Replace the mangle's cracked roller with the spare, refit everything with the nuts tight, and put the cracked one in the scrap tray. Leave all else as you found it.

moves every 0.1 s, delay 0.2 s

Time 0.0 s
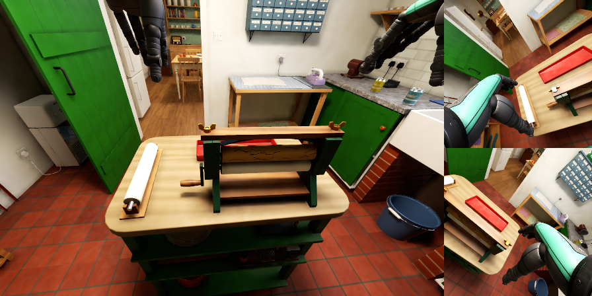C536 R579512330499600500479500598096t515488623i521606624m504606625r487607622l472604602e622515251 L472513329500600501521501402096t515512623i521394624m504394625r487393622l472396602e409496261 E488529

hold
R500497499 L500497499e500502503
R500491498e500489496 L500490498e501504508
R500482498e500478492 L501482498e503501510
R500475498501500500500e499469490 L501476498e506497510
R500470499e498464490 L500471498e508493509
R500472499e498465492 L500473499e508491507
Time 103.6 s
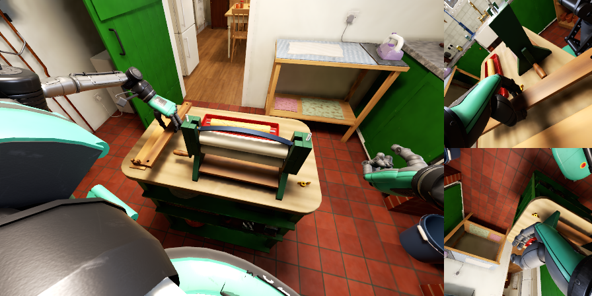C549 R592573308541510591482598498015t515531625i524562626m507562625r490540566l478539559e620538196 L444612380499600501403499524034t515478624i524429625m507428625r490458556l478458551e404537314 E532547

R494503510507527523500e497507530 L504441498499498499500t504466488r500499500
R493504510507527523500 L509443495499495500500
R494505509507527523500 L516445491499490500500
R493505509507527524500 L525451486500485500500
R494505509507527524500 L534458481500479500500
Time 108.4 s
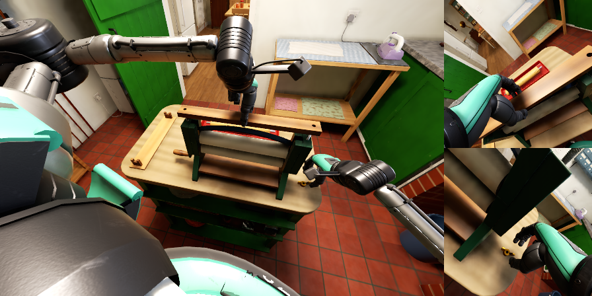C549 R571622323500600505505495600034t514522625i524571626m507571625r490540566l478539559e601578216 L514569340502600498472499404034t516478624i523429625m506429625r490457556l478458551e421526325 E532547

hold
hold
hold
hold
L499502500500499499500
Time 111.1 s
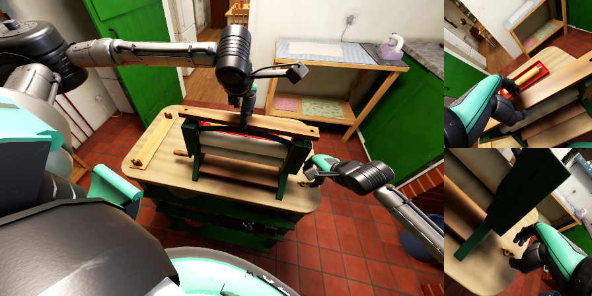C549 R571622323500600505505495600034t514522625i524571626m507571625r490540566l478539559e601578216 L515572340504600497475498403034t514478624i523429625m506429625r490457556l478458551e421526325 E532547

hold
hold
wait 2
L500497500
L500492500
L500488500
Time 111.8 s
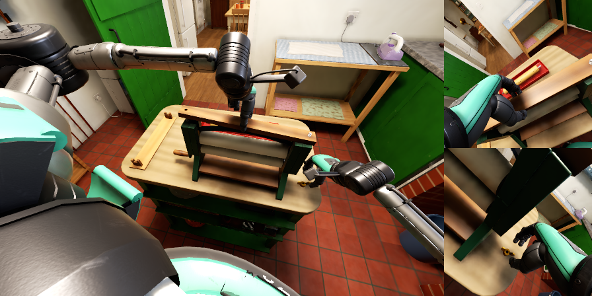C549 R571622323500600505505495600034t514522625i524571626m507571625r490540566l478539559e601578217 L515574340504600497475498403034t514478624i523430625m506429625r490457556l478458551e421527326 E532547

L500486499
L500486499
L500487499
L500492500
hold
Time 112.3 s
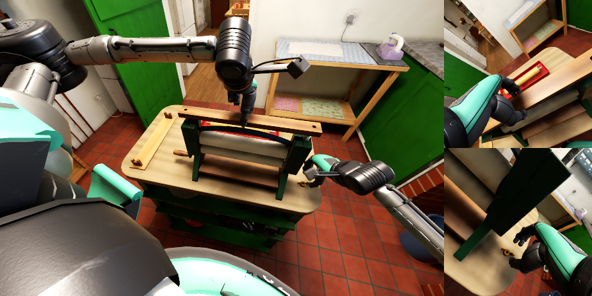C549 R571622323500600505505495600034t514522625i524571626m507571625r490540566l478539559e601578216 L515569340504600497475498403034t514478624i523430625m506429625r490457556l478458551e421526325 E532547

hold
L500499500t504465487m500516494
hold
hold
L500502500500499500500
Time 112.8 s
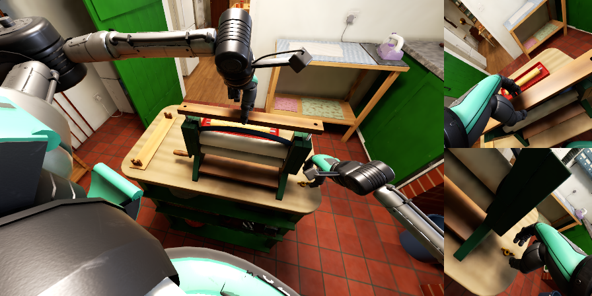C549 R571622323500600505505495600034t514522625i524571626m507571625r490540566l478539559e601578216 L515568340504600497475498403034t514478624i523430625m506429625r490457556l478458551e421525325 E532547

L500505500
L500508500501499501500
L500507500
hold
L500501499
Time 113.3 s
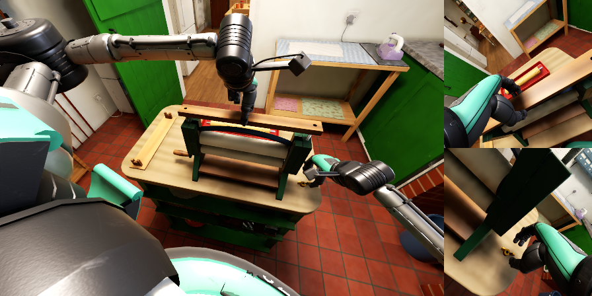C549 R571622323500600505505495600034t514522625i524571626m507571625r490540566l478539559e601578216 L515569340504600497476498403034t515478624i523430625m506429625r490457556l478458551e422526326 E532547

hold
hold
hold
L500502500499500501500
L499506500498500501500
L499509500
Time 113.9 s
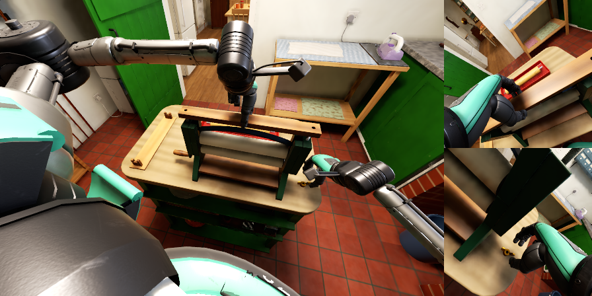C549 R571622323500600505505495600034t514522625i524571626m507571625r490540566l478539559e601578216 L515571340503600498476498403034t515478624i523430625m506429625r490457556l478458551e422526326 E532547

L499509500
L500506499
L500502499
hold
hold
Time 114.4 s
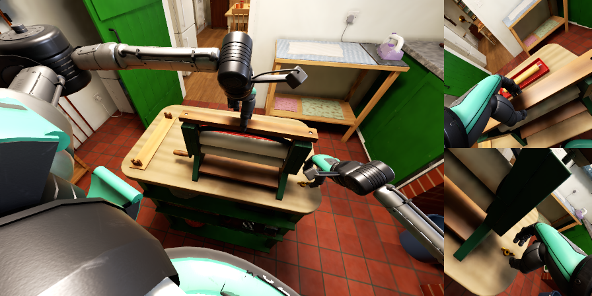C549 R571622323500600505505495600034t514522625i524571626m507571625r490540566l478539559e601578216 L515575340502600496476497403034t515478624i523430625m506429625r490457556l478458551e422527326 E532547

hold
L500502500
L500505500e499498500
L500508500
L500507500t504473492i498514497m500512496
Lt501490498i499505499m500504499
L499502499t500501500i500499500m500499500
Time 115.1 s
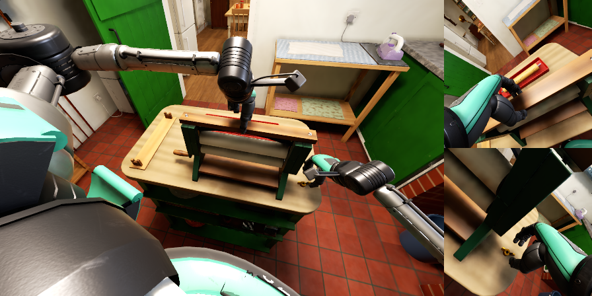C549 R571622323500600505505495600034t514522625i524571626m507571625r490540566l478539559e601578216 L515576340503600496476496403034t515478624i523430625m506429625r490457556l478458551e422527326 E532547

Li500499500m500499500
L500502500t500501500i500498500m500498500
Lt500501500i500498500m500498500
L500500500t500505500i500494500m500494500r500501501l500501501
Lt500509500i500492500m500492500r500500503l500500503
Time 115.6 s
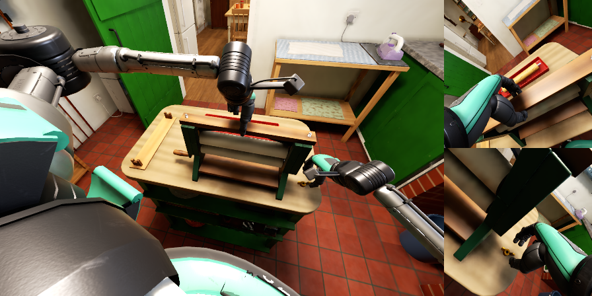C549 R571622323500600505505495600034t514522625i524571626m507571625r490540566l478539559e601578216 L515578340503600496476497403039t515481625i523428626m507427625r490457556l478458551e422528326 E532547

Lt500506500i500494500m500495500r500501504l500501504
Lt500502500r500502507l501502506
hold
Lr500501504l500501502
Lr500500502l500500502
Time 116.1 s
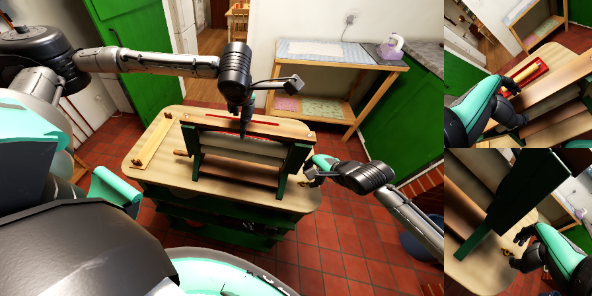C549 R571622323500600505505495600034t514522625i524571626m507571625r490540566l478539559e601578216 L515578340502600496476496403053t515488625i523420626m507420625r490459561l478459555e422528326 E532547

Lr500500502
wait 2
L500491500
L499481500500501500500
L496470504500504500500
L490467508500508499500
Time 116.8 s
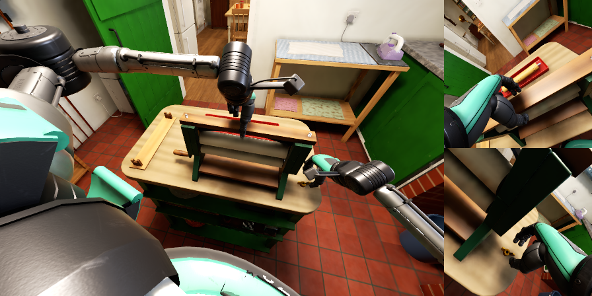C549 R571622323500600505505495600034t514522625i524571626m507571625r490540566l478539559e601578216 L515577340502600496476496403052t515487625i523420626m507420625r490460566l478460559e422527326 E532547

L480476515501515499500
L471490522501522499500t500497500i501503500m500503500
L465502527501527499500t500495500i501505500m500505500
L462508529501528498500t500495500i500505500m500505500
L462510529502529498500t500495500i500506500m500505500
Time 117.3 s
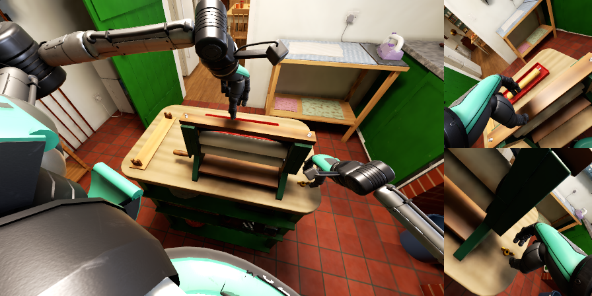C549 R571622323500600505505495600034t514522625i524571626m507571625r490540566l478539559e601578216 L508565345502600497458498409051t515487625i523420626m507420625r490460566l478460559e410526319 E532547

L462510529502530498500t500496500i500505500m500504500
L463510529502530498500t500496500
L462511529503530498500t501492499i499504499m500504499
L462514529503530499500t500498500i500501500m500501500
L463518529503530499500
